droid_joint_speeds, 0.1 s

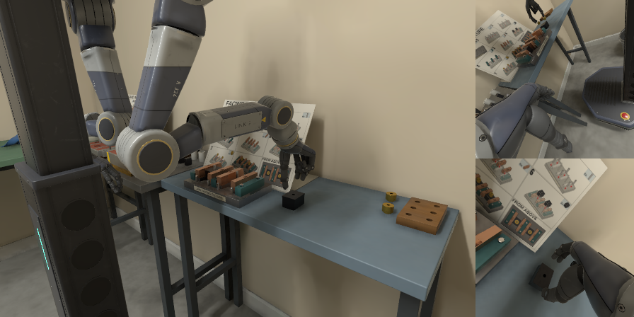R joints 21 -16 -10 109 7 -57 -17, 391 -218 900, 0 -1 -100, 100 5 0, 64, tips 15 7 125, 24 86 125, 6 87 125, -10 40 66, -21 39 60. L joints 78 -13 30 93 24 -115 -151, 52 321 837, 0 0 -100, -70 71 0, 96, tips 15 12 123, 21 -106 124, 4 -106 125, -13 -107 122, -28 -104 102. Torso joints 735. Base. Camera -251 -640 1203, 68 67 -30, 69 -72 -4

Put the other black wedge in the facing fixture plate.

[0.01, -0.01, 0.01, -0.10, -0.01, 0.10, 0.04, 0.33, 0.000, 0.000, 0.000, 0.000, 0.000, 0.000, 0.000, 0.000, 0.000, 0.000, 0.000, 0.000, 0.000, 0.000, 0.000, 0.00, 0.00, 0.00, 0.00, 0.00, 0.00, 0.00, 0.00, 0.000, 0.000, 0.000, 0.000, 0.000, 0.000, 0.000, 0.000, 0.000, 0.000, 0.000, 0.000, 0.000, 0.000, 0.000, 0.000, 0.000, 0.000, 0.00]
